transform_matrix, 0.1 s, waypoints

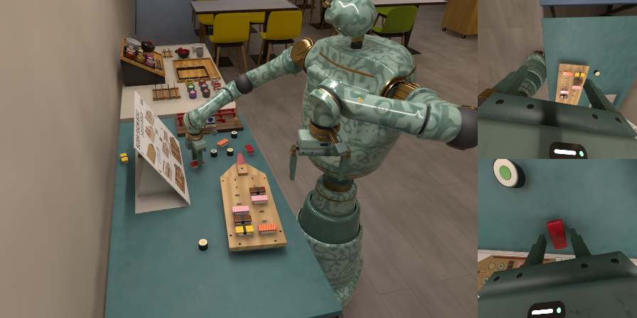R 480 -397 797, -1 0 -100, -2 100 0, 46. L 439 305 1170, -1 0 -100, 86 -50 0, 110. Base. Camera 966 827 1713, -41 -71 -57, -87 49 1
right matrix: -1.000 -0.024 -0.008 0.480 -0.023 1.000 -0.004 -0.397 0.008 -0.004 -1.000 0.797; gripper: 0.046
left matrix: 0.503 0.864 -0.005 0.439 0.864 -0.503 -0.001 0.305 -0.004 -0.004 -1.000 1.170; gripper: 0.110
base: 0.000 0.000 0.000

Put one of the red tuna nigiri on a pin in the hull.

right matrix: -0.999 -0.037 -0.010 0.480 -0.037 0.999 -0.004 -0.397 0.010 -0.003 -1.000 0.783
left matrix: 0.501 0.865 -0.003 0.439 0.865 -0.501 -0.003 0.304 -0.004 -0.001 -1.000 1.170
base: 0.000 0.000 -0.001
